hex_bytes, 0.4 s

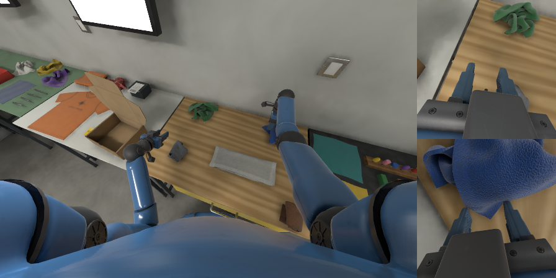R 401 695 581, 1 100 0, -39 0 -92, 57. L -251 614 449, 22 53 82, 96 0 -26, 40. Base. Head 0 56. Camera 1542, 0 83 56, 100 0 0

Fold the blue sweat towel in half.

8037EC8D280080080065D800800800800800800939800800800800800
